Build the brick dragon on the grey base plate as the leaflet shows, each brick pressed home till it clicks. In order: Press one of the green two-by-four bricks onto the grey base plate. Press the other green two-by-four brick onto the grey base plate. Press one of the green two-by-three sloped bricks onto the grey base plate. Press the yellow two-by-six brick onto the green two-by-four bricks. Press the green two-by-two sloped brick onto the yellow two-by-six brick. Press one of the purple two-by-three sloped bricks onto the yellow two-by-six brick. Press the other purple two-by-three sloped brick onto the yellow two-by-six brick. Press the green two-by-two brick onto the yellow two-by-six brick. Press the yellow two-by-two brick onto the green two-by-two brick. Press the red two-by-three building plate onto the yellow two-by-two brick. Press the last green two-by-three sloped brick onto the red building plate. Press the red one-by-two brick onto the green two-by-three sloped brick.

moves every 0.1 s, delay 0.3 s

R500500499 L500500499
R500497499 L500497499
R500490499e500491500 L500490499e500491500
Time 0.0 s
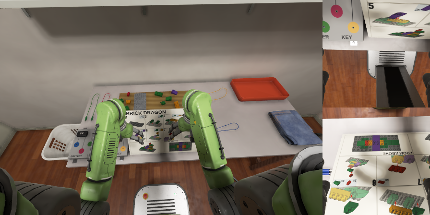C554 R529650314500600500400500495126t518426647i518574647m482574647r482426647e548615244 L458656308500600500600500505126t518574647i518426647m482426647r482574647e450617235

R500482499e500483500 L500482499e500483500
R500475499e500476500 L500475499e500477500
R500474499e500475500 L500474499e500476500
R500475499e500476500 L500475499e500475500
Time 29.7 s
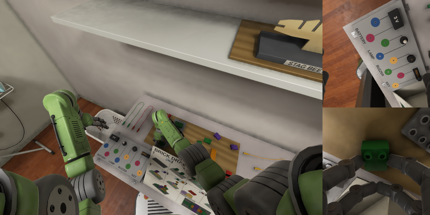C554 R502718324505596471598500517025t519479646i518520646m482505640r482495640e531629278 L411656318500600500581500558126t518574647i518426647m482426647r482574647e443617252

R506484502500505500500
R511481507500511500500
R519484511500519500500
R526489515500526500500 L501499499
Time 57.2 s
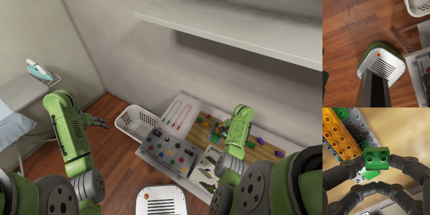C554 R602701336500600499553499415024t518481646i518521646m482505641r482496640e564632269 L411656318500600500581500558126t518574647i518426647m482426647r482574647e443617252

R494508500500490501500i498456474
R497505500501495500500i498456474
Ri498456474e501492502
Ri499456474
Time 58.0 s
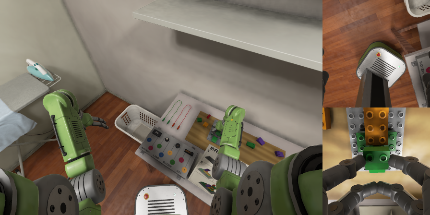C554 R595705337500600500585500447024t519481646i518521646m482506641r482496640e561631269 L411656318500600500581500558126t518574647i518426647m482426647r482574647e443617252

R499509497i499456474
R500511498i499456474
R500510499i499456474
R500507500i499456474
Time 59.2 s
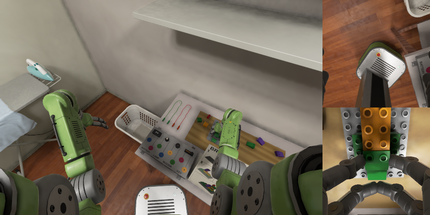C554 R595712337500600500585500447024t519481645i518521646m482506641r482496640e562633270 L411656318500600500581500558126t518574647i518426647m482426647r482574647e443617252

hold
hold
R500505497t500524489i500465483m500480488r500520488
R500500498t500508498i500487497m500492497r500507497
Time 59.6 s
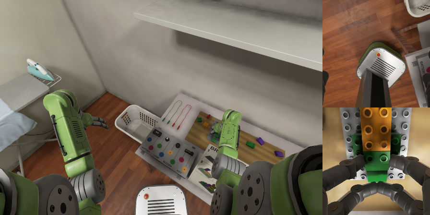C554 R596713339501600502585500447024t519481645i518521645m482506641r482496640e562634271 L411656319500600500581499558126t518574647i518426647m482426647r482574647e444617254

R500499498t500499500i500500501m500500501r500500501
Rt500499500i500501500m500501500r500499500e501496503
R500500498t500499499i500501499m500501499r500499499
Rt500499499i500501499m500502499r500499499
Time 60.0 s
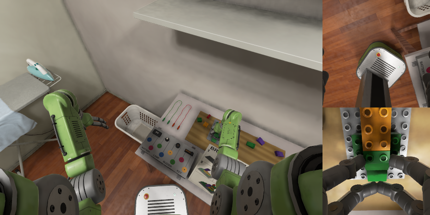C554 R595713338501600501585500447025t519481645i518522646m482506641r482496640e562633270 L411656319500600500581500558126t518574647i518426647m482426647r482574647e443617253

Rt500495500i500505500m500508501r500492501
R500498499t500489501i500510501m500517504r500482504
R500496499i500508501m500518504r500480505
R500493499t499496501i500504501m500515503r500484504
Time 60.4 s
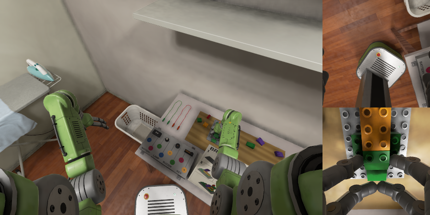C554 R595713337500600500585500447030t519478645i518524646m482508642r482493641e562633270 L411656318500600500581500558126t518574647i518426647m482426647r482574647e443617252

R500489499i500499500r500491502
R500484500m500505501r500495501
R500481500i500499500
R500482500
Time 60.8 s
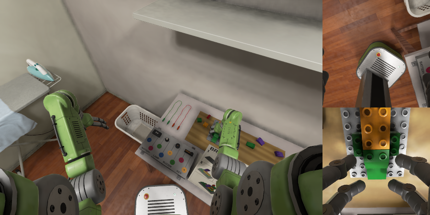C554 R595712337500600500585500447048t519468646i518532647m482525646r482475646e561633269 L411656318500600500581500558126t518574647i518426647m482426647r482574647e443617252

R500486500
R500490500r500499500
hold
hold
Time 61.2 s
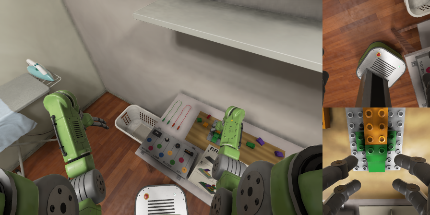C554 R595705337500600500585500447045t518469647i518531647m482530646r482470646e561631269 L411656318500600500581500558126t518574647i518426647m482426647r482574647e443617252

hold
hold
hold
B502493497
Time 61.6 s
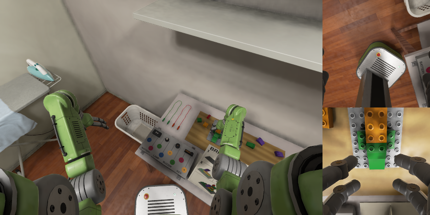C554 R595703337500600500585500447045t518469647i518531647m482530646r482470646e561631268 L411656318500600500581500558126t518574647i518426647m482426647r482574647e443617252

B506481491
B510468485
R506503501 B513457480
B515449476
B517445474
B516445474
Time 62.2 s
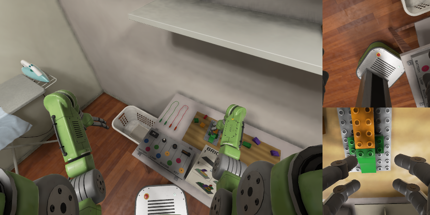C554 R597702338501600500585499447045t518469647i518531647m482530646r482470646e565631270 L412657319501600500581499558126t518574647i518426647m482426647r482574647e446617254

B515450477
B512459481
B509471485
B505483491
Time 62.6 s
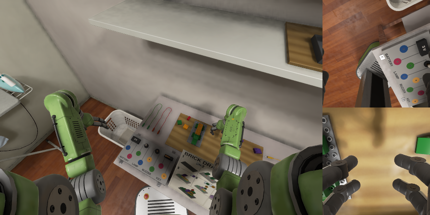C554 R595703337500600500585500447045t518469647i518531647m482530646r482470646e564631269 L411656318500600500582500558126t518574647i518426647m482426647r482574647e445617253

hold
hold
hold
hold
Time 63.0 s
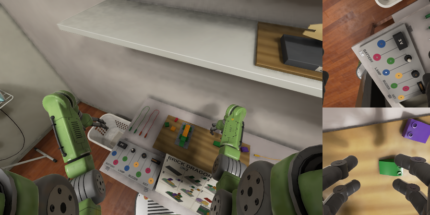C554 R593703337500600500585500447045t518470647i518531647m482530646r482470646e558631267 L409656318500600500581500558126t518574647i518426647m482426647r482574647e440617251

hold
hold
hold
hold
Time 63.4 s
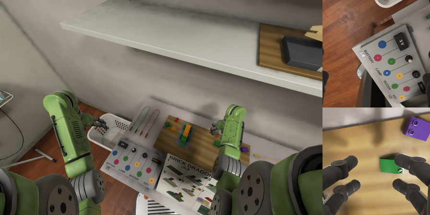C554 R596703337501600500585500447045t518470647i518531647m482530646r482470646e562631269 L411657318501600500581500558126t518574647i518426647m482426647r482574647e444617253

hold
hold
R500499499500504500500
R503500500500508500500
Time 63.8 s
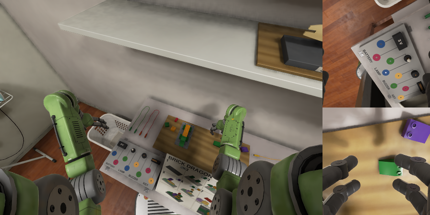C554 R595703337500600500585500447045t518470647i518531647m482530646r482470646e560631268 L410656318500600500581500558126t518574647i518426647m482426647r482574647e442617252

R506500501500516500500
R508499502500524500500
R510499503500532500500
R511499503500538500500
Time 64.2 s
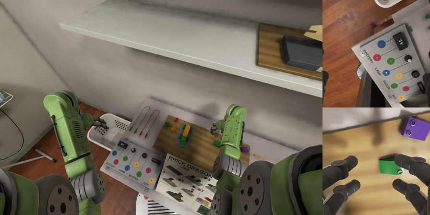C554 R596703337500600500582500443045t518470647i518531647m482530646r482470646e562631269 L411657318500600500581500558126t518574647i518426647m482426647r482574647e443617252

R511499503500541500500
R512499503500542500500
R513499503500542499500
R513499503500542499500
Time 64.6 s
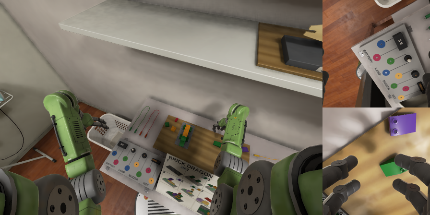C554 R599703339500600500550500413045t518470647i518531647m482530646r482470646e563631271 L411656318500600500581500558126t518574647i518426647m482426647r482574647e443617252

R512500504500542500500
R512502504500541500500
R511507503500539500500
R510512503500536500500
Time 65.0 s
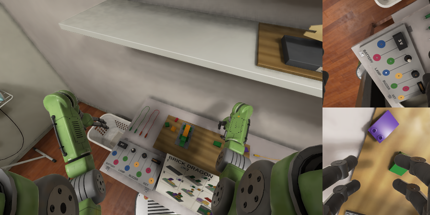C554 R605703340500600499491499400045t518470647i518531647m482530646r482470646e566631274 L411656318500600500581500558126t518574647i518426647m482426647r482574647e443617252

R508517502500529499500
R506519501501521499500
R503516500501512500500
R501509500
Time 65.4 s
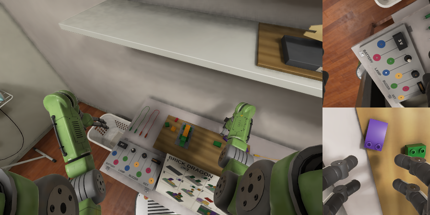C554 R609705342499600499443499418045t518470647i518531647m482530646r482470646e570631278 L411656318500600500581500558126t518574647i518426647m482426647r482574647e443617252

R500504499500501499500
hold
hold
hold
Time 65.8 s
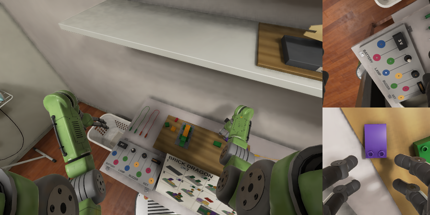C554 R611713343499600500424499435045t518470647i518531647m482530646r482470646e572632279 L411656318500600500581500558126t518574647i518426647m482426647r482574647e443617252

hold
hold
R500499499
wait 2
R500503499
R500507499
R500511499
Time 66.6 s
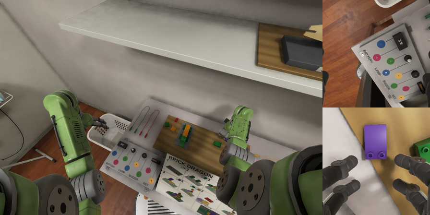C554 R612713343500600500423500436045t518470647i518531647m482530646r482470646e571632279 L411656318500600500581500558126t518574647i518426647m482426647r482574647e443617252

R500512498
R500509498
R500505499
R499502499
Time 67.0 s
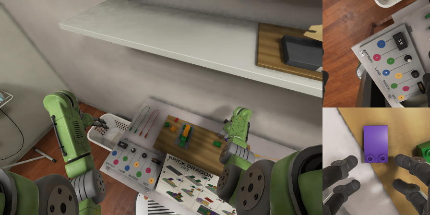C554 R612717343500600499423500436045t518470647i518531647m482530646r482470646e572632280 L411656318500600500581500558126t518574647i518426647m482426647r482574647e443617252

hold
hold
hold
Rt500506500i500494500m500495500r500505500
